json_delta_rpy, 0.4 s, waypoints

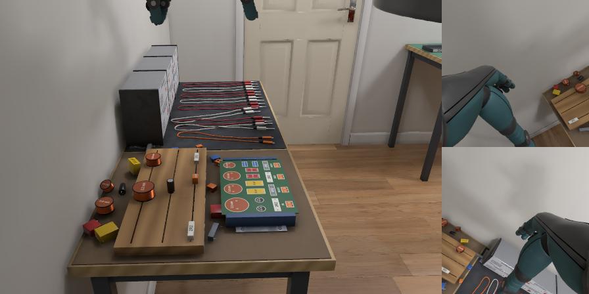R 468 -287 491, 0 0 -100, 100 0 0, 96, tips 15 -12 123, 21 106 124, 4 106 125, -13 107 122. L 449 242 459, 0 0 -100, -100 0 0, 96, tips 15 12 123, 21 -106 124, 4 -106 125, -12 -107 122. Base. Camera 450 732 514, -3 -89 -45, -100 4 -1

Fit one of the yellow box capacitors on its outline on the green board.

{"right": {"position": {"x": -0.3, "y": 0.4, "z": -0.5}, "rotation": {"roll": 0.0, "pitch": -0.1, "yaw": 0.0}}, "left": {"position": {"x": -0.1, "y": 0.4, "z": 0.2}, "rotation": {"roll": 0.0, "pitch": -0.1, "yaw": 0.0}}, "base": {"forward": -0.8, "left": 0.1, "turn_left": 8.7}}
